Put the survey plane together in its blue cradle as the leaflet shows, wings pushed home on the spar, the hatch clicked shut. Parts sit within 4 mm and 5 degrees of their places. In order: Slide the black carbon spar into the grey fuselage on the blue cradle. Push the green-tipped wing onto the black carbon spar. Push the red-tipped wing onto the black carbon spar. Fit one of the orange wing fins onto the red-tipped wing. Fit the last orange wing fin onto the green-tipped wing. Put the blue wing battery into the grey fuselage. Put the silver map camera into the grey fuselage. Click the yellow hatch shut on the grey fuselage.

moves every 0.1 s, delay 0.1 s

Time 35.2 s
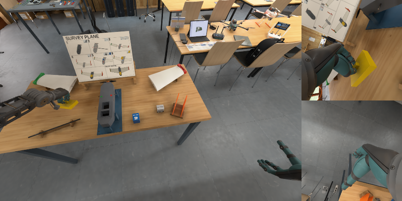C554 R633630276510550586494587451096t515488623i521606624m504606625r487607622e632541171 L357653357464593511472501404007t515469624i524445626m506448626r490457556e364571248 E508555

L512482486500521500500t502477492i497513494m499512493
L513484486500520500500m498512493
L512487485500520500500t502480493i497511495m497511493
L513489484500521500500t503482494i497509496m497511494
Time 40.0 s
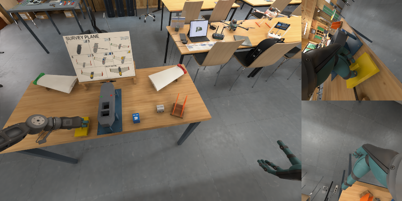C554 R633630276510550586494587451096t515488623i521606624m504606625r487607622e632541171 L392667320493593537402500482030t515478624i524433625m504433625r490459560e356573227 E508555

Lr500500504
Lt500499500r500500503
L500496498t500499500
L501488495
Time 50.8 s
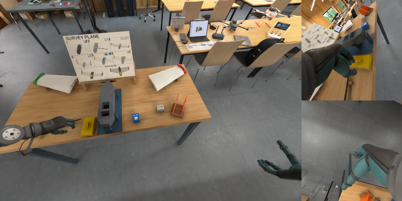C554 R633630276510550586494587451096t515488623i521606624m504606625r487607622e632541171 L385651308497598518432511428022t515472624i523434625m507435625r490460566e355567204 E508555

L491500499501486498500
L489500500501483497500
L488501502501481497500
L488501504501481497500e501491502
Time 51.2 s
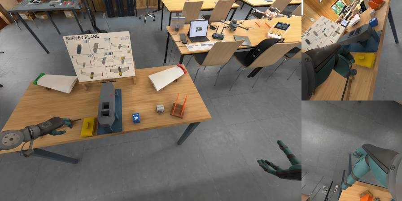C554 R633630276510550586494587451096t515488623i521606624m504606625r487607622e632541171 L382651307496598518446513417022t515472624i523434625m507435625r490460566e355564202 E508555

L490501504501484498500e500495499
L492501503501488498500
L493500503501491498500
L494502503501492499500
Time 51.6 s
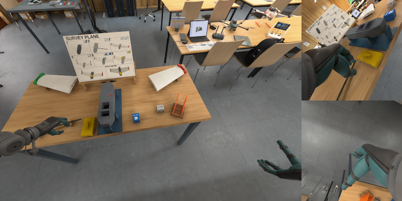C554 R633630276510550586494587451096t515488623i521606624m504606625r487607622e632541171 L378651309495598519466516407022t515472624i523434625m507435625r490460566e355562202 E508555

L492503505501488499500
L489505508501484498500
L486507512501481497500
L485509515501480497500
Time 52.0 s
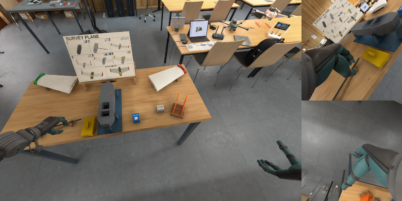C554 R633631276510550586494587451096t515488623i521606624m504606625r487607622e632541171 L374653310495598519482518403022t515472624i523434625m507435625r490460566e355567200 E508555

L485513517502480497500
L485515519502480497500
L484517520501480497500
L485516521501481497500e500502533
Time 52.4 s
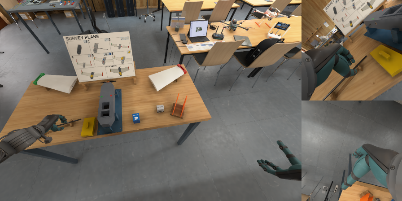C554 R633631276510550586494587451096t515488623i521606624m504606625r487607622e632541171 L368658317494598519510520403022t515472624i523434625m507435625r490460566e355574205 E508555

L487513517501485497500e500496528
L492510511501489498500
L495506505
L499502502501498500500
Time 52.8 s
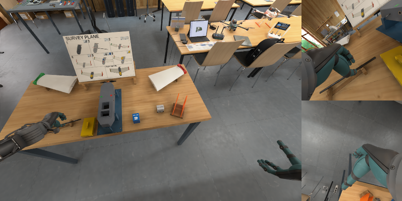C554 R632630276510550586494587451096t515488623i521606624m504606625r487607622e632541171 L363663323493598519531520407022t515472624i523434625m507435625r490460566e355574216 E508555

hold
hold
hold
L500504500
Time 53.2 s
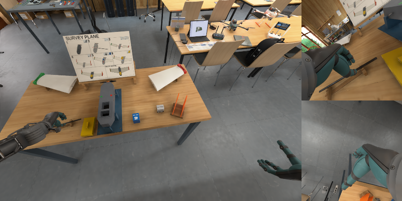C554 R633630276510550586494587451096t515488623i521606624m504606625r487607622e632541171 L362664324493598520533521408022t515472624i523434625m507435625r490460566e355574217 E508555

L499509501
L499513502
L499514503500500499500
L499514502
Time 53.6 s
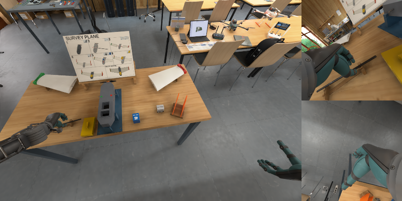C554 R633630276510550586494587451096t515488623i521606624m504606625r487607622e632541171 L362667325493598520533521408022t515472624i523434625m507435625r490460566e355574219 E508555

L499511501
L500506501
hold
hold
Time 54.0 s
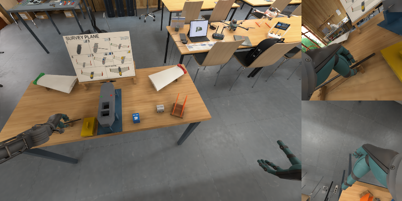C554 R633630276510550586494587451096t515488623i521606624m504606625r487607622e632541171 L362671325494598520533521408022t515472624i523434625m507435625r490460566e356574223 E508555

L500500500
hold
Lt500496500i500504500m500505500
hold
Lt500496500i500504500m500506500
Lt500496500i500505500m500506500
Li500505500m500506500
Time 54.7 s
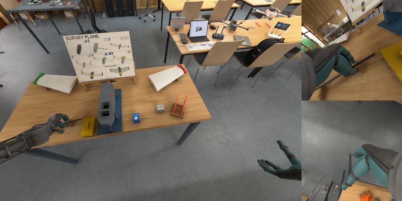C554 R633630276510550586494587451096t515488623i521606624m504606625r487607622e632541171 L362671325494598520533521408014t515468624i523438625m507440626r490460566e356574223 E508555

Lt500496500i500506500m500506500
Lt500496500m500506499
Lt500497499i500503499m500502499
Lt501491497i499505498m499504497r500500498
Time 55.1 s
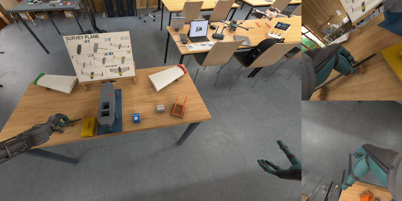C554 R633630276510550586494587451096t515488623i521606624m504606625r487607622e632541171 L362671325494598520533521408007t515466625i524441626m507446626r490460566e356574223 E508555

Lt501484494i498508497m499507496r500500497
Lt501484494i498509497m499508496
Lt501484495i499509497m499509496r500500497
Lt501485495i500505498m499510495r500500497
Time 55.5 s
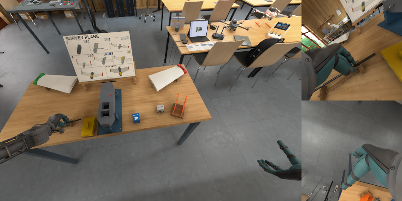C554 R633630276510550586494587451096t515488623i521606624m504606625r487607622e632541171 L362671325494598520533521408003t515463624i523445625m507446626r490460564e356574223 E508555

hold
Li499505498r500499497
L501500500
L501494500
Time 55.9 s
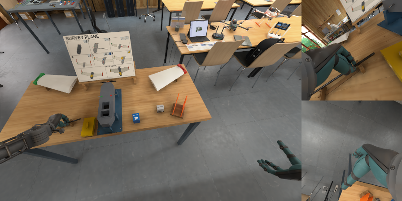C554 R633630276510550586494587451096t515488623i521606624m504606625r487607622e632541171 L362671325494598520533521408003t516463624i524445625m507446626r490459560e356574223 E508555

L501487501r500499497
L503478503
L507471508500501500500
L516467515500503500500
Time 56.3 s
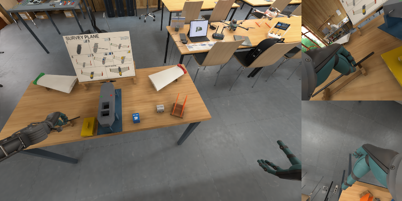C554 R633630276510550586494587451096t515488623i521606624m504606625r487607622e632541171 L363665326494598520533521408003t516463624i523445625m507446625r490458556e355574220 E508555

L524468523500504501500
L531476529500505501500
L533486531500506500500
L527494525500505500500
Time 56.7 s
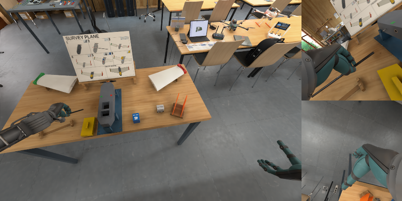C554 R633630276510550586494587451096t515488623i521606624m504606625r487607622e632541171 L373654336494598520527521406003t516463624i523445625m507446625r490458556e356573223 E508555

L519499517500503500500
L513501512500502500500
L513501512500502500500
L518502517500503500500
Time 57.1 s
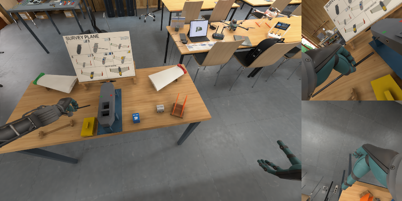C554 R633630276510550586494587451096t515488623i521606624m504606625r487607622e632541171 L380653343495598520523521405003t516463624i523445625m507446625r490458556e358572232 E508555

L523503522500504500500
L522502521500504500500
L516501515
L507501506500501500500
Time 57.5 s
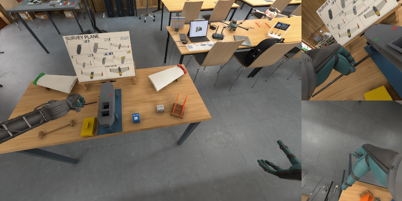C554 R633630276510550586494587451096t515488623i521606624m504606625r487607622e632541171 L389654351496598520518520404003t516463624i523445625m507446625r490458556e361572241 E508555

hold
hold
L500500500t500485494i499504499m499510495r500499499
hold
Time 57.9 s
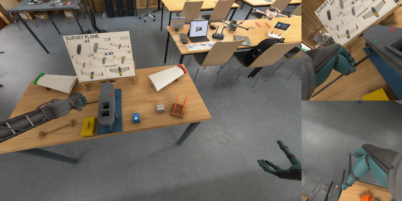C554 R633630276510550586494587451096t515488623i521606624m504606625r487607622e632541171 L390654352497598520518520404003t516463624i523445625m507446625r490458556e362572243 E508555

L501500500500501501500
L502500501500502501500
L503500501500504501500
L504499501500505501500
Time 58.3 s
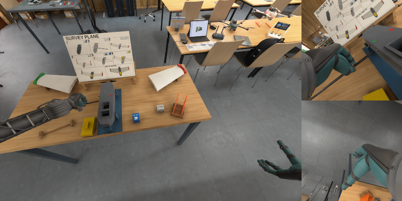C554 R633630276510550586494587451096t515488623i521606624m504606625r487607622e632541171 L390654352496598520516521403003t516463623i523444625m507446625r490457555e362572243 E508555

L504499501500505501500
L505499501
L505500502500502500500
L506500501t499486495i499506498
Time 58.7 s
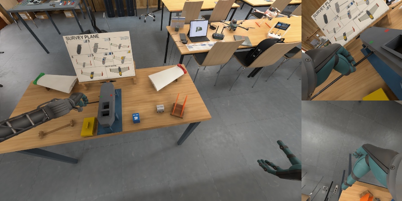C554 R633630276510550586494587451096t515488623i521606624m504606625r487607622e632541171 L392654352496598520510521403003t516463623i523444625m507446625r490457555e362572244 E508555

L505500501
L506499501
hold
L501500500
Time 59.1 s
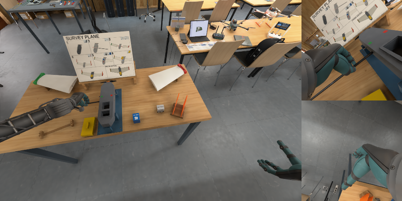C554 R632630276510550586494587451096t515488623i521606624m504606625r487607622e632541171 L394654353496598520510521403003t515463624i523444625m507447625r490457555e362572245 E508555

hold
hold
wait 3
L499500500
L497500499
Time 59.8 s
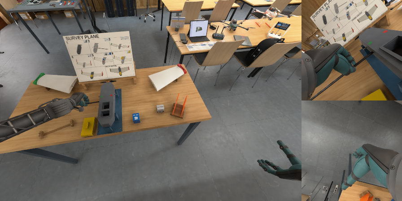C554 R632630276510550586494587451096t515488623i521606624m504606625r487607622e632541171 L393654353496598520510521403003t515463624i523444625m506447625r490457555e362572244 E508555

L494500499500502500500
L493500499500503500500
L495499499500504499500
L498499499500504499500
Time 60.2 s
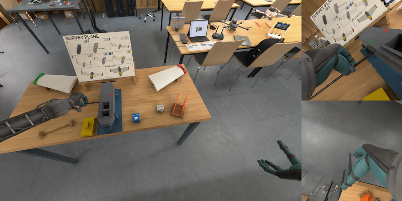C554 R633630276510550586494587451096t515488623i521606624m504606625r487607622e632541171 L391654352497598521507521402003t515463624i523445625m507447625r490457555e362572243 E508555

Lt499485494i500504498
L499500500
hold
hold
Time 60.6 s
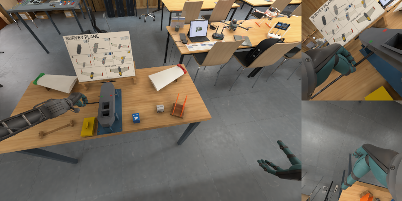C554 R633630276510550586494587451096t515488623i521606624m504606625r487607622e632541171 L391654352499598521504521402003t515463624i524444625m507447625r490457555e361572242 E508555

hold
L501500500
L503500501500499500500
L504500501500498501500
L505500501500498501500
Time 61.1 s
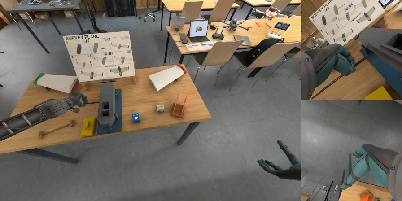C554 R633630276510550586494587451096t515488623i521606624m504606625r487607622e632541171 L391654352499598521505521402003t515463623i524444625m507447625r490457555e361572242 E508555

L505500501
L506500501
L506500501
L506500501
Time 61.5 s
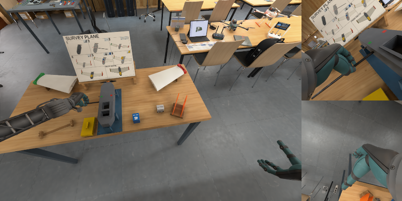C554 R633630276510550586494587451096t515488623i521606624m504606625r487607622e632541171 L393654353497598521506521402003t515463623i524444625m507447625r490457555e362572244 E508555

L504500501
hold
hold
L500500500
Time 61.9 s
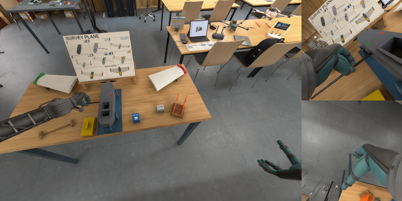C554 R633630276510550586494587451096t515488623i521606624m504606625r487607622e632541171 L395654353497598521506521402003t515463623i524444625m507447625r490457555e362572245 E508555

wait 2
L503500500
L506500500500499500500
L509500501i499504499m499511494
L511500502
L514500502500500501500
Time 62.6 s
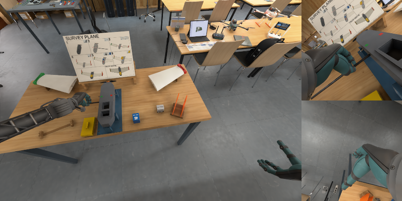C554 R633630276510550586494587451096t515488623i521606624m504606625r487607622e632541171 L397654353497598521507521402003t515463623i524444625m507447625r490457555e363573246 E508555

L516500503
L517500503
L517500503
L516500502
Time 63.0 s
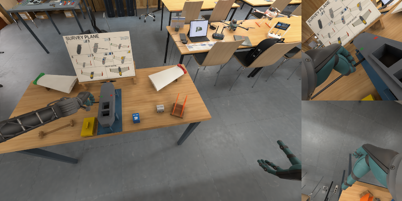C554 R633630276510550586494587451096t515488623i521606624m504606625r487607622e632541171 L403654354496598521507521402003t516463623i524444625m507447625r490457555e364573249 E508555

L512500502
L507500501
hold
L500500500
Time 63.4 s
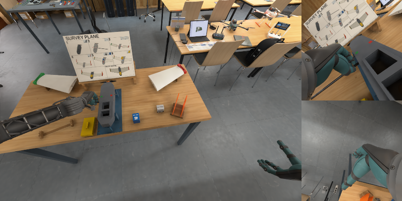C554 R633630276510550586494587451096t515488623i521606624m504606625r487607622e632541171 L408654355497598521507521402003t516463623i524444625m507447625r490457555e366573252 E508555

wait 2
Lt499492497i500502499m499506497
Lt501500500i500501500m500501500
Lt500502500i500498500m500498500
Lt500504500i500495500m500496500
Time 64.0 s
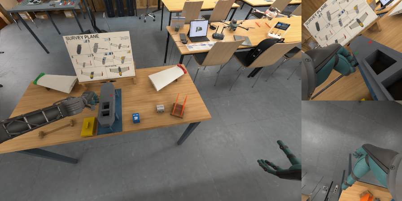C554 R633630276510550586494587451096t515488623i521606624m504606625r487607622e632541171 L408654355497598521507521402004t516464624i524444625m507446626r490457555e366573252 E508555

Lt499507500i500491500m500488499r500501503
Lt499507500i500493500r500501505
Lt499503500m499493500r500501505
Lm499499500r500501505
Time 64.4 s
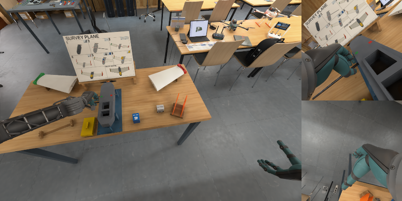C554 R633630276510550586494587451096t515488623i521606624m504606625r487607622e632541171 L408654355496598521507521402020t515471624i524436625m507436625r490458558e366573252 E508555

Lr500501505
Lr500501504
Lr500501503
hold
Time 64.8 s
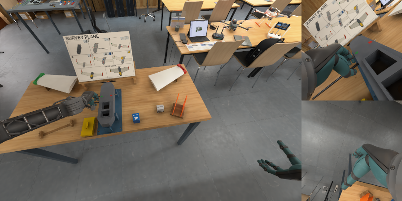C554 R633630276510550586494587451096t515488623i521606624m504606625r487607622e632541171 L408654355496598521507521402021t515471624i524435625m507435625r490459564e366573252 E508555

L496500499
L489500498
L478501496
L467501495
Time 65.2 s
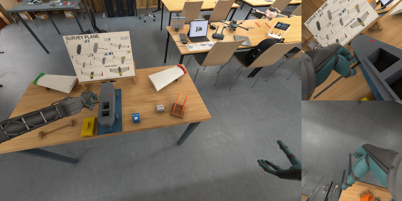C554 R633630276510550586494587451096t515488623i521606624m504606625r487607622e632541171 L405654355496598521507521402021t515471624i524435625m507435625r490460566e365573250 E508555

L458501493
L455500492
L455500492
L456501493
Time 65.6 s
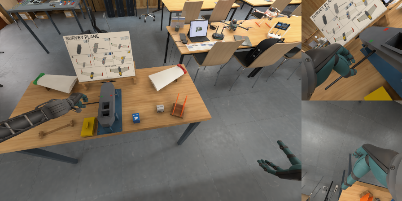C554 R633630276510550586494587451096t515488623i521606624m504606625r487607622e632541171 L389654352496598521507521402021t515471624i524435625m507435625r490460566e361573243 E508555

L462501494
L471501495
L482500497
hold
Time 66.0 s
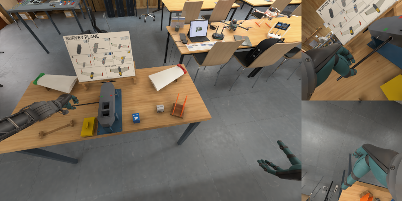C554 R633630276510550586494587451096t515488623i521606624m504606625r487607622e632541171 L375654349496598521507521402021t515471624i524435625m506435625r490460566e359573236 E508555

hold
hold
L501501499t500497500i500504500m500505500
L501503499
Li500504500m500505500
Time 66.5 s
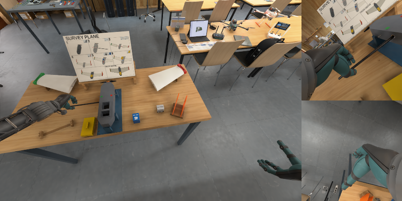C554 R633630276510550586494587451096t515488623i521606624m504606625r487607622e632541171 L374654349496598521507521402020t515471624i524436625m506436625r490460566e359573235 E508555

L500501500t500497500i500504500m500505500
Li500504500m500505500
Lt500497500i500504500m500505500
Lt500497501i500504500m500505500
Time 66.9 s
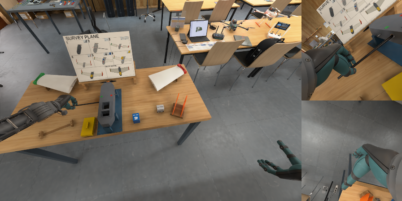C554 R633630276510550586494587451096t515488623i521606624m504606625r487607622e632541171 L374655349496598521507521402010t515467624i524442625m507443625r490460566e359573235 E508555

Li500505500m500505500
Lt500500499i499500500m500501500
Lt501493498i499502499m499503498r500500499
Lt501486495i498505497m499505496r500500497
